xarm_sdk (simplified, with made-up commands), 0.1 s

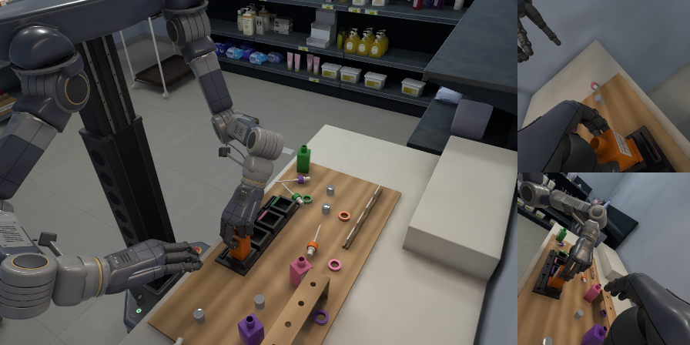R 469 -346 230, 12 32 -94, 32 88 34, 96, tips 15 -12 123, 21 106 124, 4 106 125, -13 107 122, -28 104 102. L 450 -111 106, 1 -2 -100, -1 100 -2, 35, tips 15 -20 124, 24 -70 125, 6 -71 125, -10 -42 56, -22 -42 51. Base. Camera 863 -586 803, -45 63 -63, 83 55 -5
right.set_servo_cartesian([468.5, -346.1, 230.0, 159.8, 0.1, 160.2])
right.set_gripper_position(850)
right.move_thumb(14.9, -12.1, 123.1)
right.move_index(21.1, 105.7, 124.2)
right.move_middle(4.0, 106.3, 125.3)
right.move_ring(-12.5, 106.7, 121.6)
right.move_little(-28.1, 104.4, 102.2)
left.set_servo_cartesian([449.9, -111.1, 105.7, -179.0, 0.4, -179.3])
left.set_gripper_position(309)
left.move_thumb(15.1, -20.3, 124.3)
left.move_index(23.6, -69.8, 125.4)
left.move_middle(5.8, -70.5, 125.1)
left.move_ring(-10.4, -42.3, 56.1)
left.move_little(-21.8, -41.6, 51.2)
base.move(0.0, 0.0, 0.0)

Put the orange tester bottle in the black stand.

right.set_servo_cartesian([468.3, -346.1, 230.0, 159.8, 0.1, 160.1])
right.move_thumb(14.9, -12.0, 123.1)
left.set_servo_cartesian([450.2, -110.7, 92.1, -179.0, 0.4, -179.3])
left.set_gripper_position(178)
left.move_thumb(17.0, -37.8, 120.7)
left.move_index(22.5, -60.1, 122.5)
left.move_middle(6.1, -62.9, 122.2)
left.move_ring(-10.6, -42.6, 55.7)
left.move_little(-21.1, -40.7, 52.0)
base.move(-0.1, 0.1, 0.0)
